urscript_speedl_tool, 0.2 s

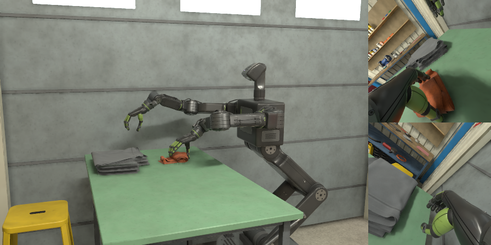R -299 351 1995, -17 98 -6, -95 -18 -26, 40, tips 15 19 125, 21 74 126, 4 74 125, -13 75 122, -28 76 109. L -27 481 1878, -23 97 -8, 92 24 31, 95, tips 15 9 124, 21 -99 126, 4 -103 125, -13 -103 122, -28 -102 104. Base. Camera 1329, 0 16 99, 100 0 0

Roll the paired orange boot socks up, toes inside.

speedl(in_tool([0.000, 0.000, 0.000, 0.00, 0.00, 0.00]), a=5) # right
rq_move(150) # right
set_thumb([0.000, 0.000, 0.000]) # right
set_index([0.000, 0.000, 0.000]) # right
set_middle([0.000, 0.000, 0.000]) # right
set_ring([0.000, 0.000, 0.000]) # right
set_little([0.000, 0.000, 0.000]) # right
speedl(in_tool([0.000, -0.010, 0.012, -0.15, 0.04, -0.01]), a=5) # left
rq_move(23) # left
set_thumb([0.001, -0.034, 0.005]) # left
set_index([-0.001, 0.006, -0.003]) # left
set_middle([0.000, 0.001, -0.003]) # left
set_ring([0.001, 0.018, 0.000]) # left
set_little([0.005, 0.015, 0.010]) # left
set_base([0.000, 0.000, 0.00])
